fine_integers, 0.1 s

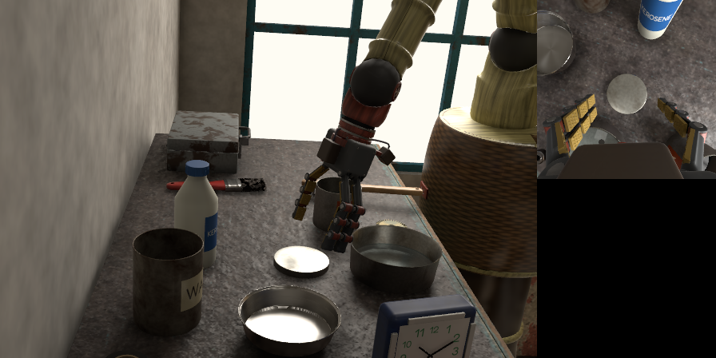R 540 473 64, 29 12 -95, 38 -93 0, 118. Camera 701 1503 561, -6 -93 -36, -100 4 7
54050,47301,6446,-29858,-5898,-4874,11794

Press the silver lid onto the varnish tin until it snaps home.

55264,47624,3536,-29827,-5893,-4940,11796
